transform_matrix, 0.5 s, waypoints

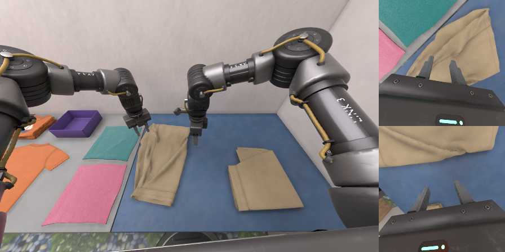R 507 -64 162, 0 0 -100, 99 -17 0, 60. L 593 207 128, 0 1 -100, 53 -85 -1, 40. Base. Camera 131 -6 627, 70 -5 -72, -7 -100 0
right matrix: 0.171 0.985 -0.002 0.507 0.985 -0.171 0.001 -0.064 0.001 -0.002 -1.000 0.162; gripper: 0.060
left matrix: 0.846 0.533 -0.003 0.593 0.533 -0.846 0.005 0.207 0.001 -0.006 -1.000 0.128; gripper: 0.040
base: 0.000 0.000 0.000

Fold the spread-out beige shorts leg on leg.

left matrix: 0.999 -0.054 -0.005 0.607 -0.054 -0.998 0.010 0.167 -0.006 -0.009 -1.000 0.058
